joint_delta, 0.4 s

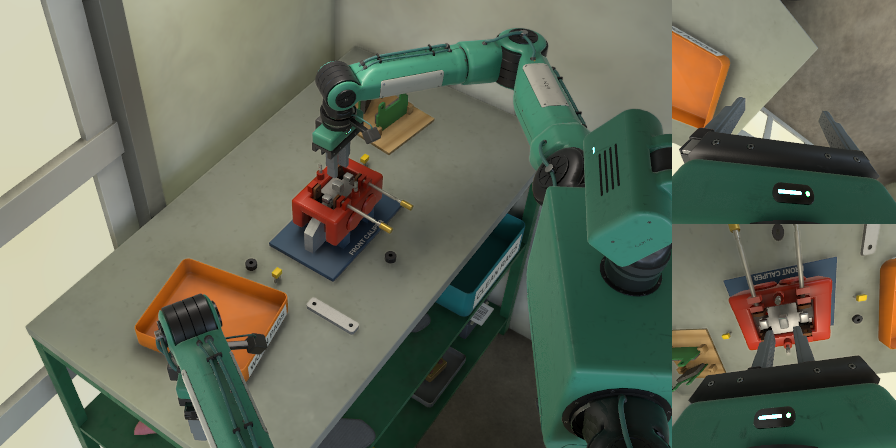R joints 41 82 -39 109 85 -94 56, 477 -516 185, 0 0 -100, 53 85 0, 28. L joints 81 18 -77 81 80 -98 61, 653 46 202, 0 0 -100, 0 100 0, 110. Torso joints 674. Base. Camera 403 741 1415, 4 -67 -74, -100 -6 0

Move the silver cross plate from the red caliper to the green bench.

R462496480492475555497500 B500500500
